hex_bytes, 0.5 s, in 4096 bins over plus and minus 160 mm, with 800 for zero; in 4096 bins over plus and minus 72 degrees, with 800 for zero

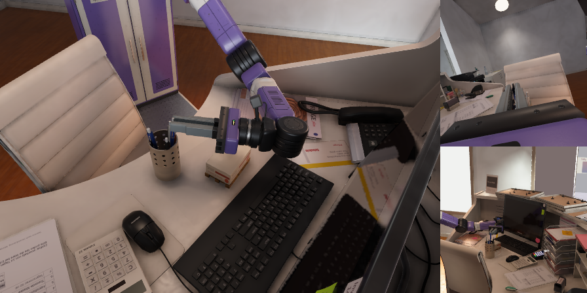R -81 435 466, -100 -3 9, 9 2 100, 10. Camera 621, 3 74 68, 100 -4 0

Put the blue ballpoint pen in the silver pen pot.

6C87FA8177FF8057FEC66
